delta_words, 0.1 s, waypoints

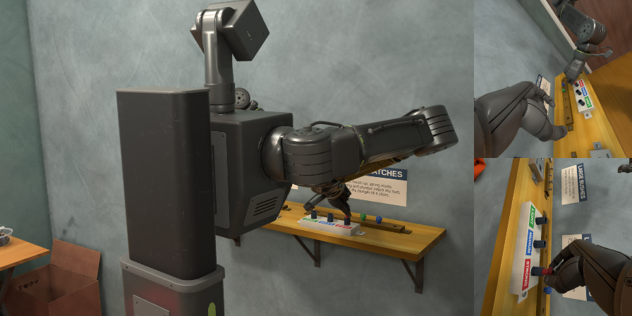R 289 447 1389, 61 78 15, -11 -11 99, 3, tips 12 29 103, 13 54 105, 5 35 92, -8 33 49, -18 33 45. L 113 305 1527, 14 99 -4, -94 14 31, 25, tips 13 -13 104, 13 -65 106, 5 -36 63, -8 -33 55, -18 -33 50. Camera 504, -1 20 98, 100 3 0

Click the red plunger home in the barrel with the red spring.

R right 1 down 5 near 1 tipnear 1 close 3t502508497i501490497m500500502r500500500l500500500 L right 1 tipaway 0t500500500i500500500m500500500r500500500l501500499
